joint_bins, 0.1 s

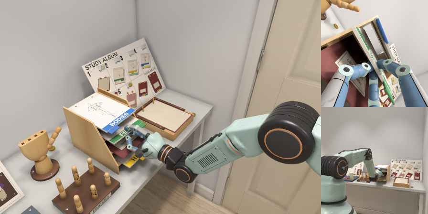R joints -7 70 69 -4 -61 57, 806 123 895, 98 18 6, 12 -82 56, 1, tips 0 -7 145, 10 6 147, -6 1 146. Torso joints 264. Base. Camera 257 502 1482, 58 -57 -59, -69 -72 1

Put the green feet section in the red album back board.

129 123 146 128 111 127 23 128 129 127 127 127 126 129 127 126 128 128 128 128
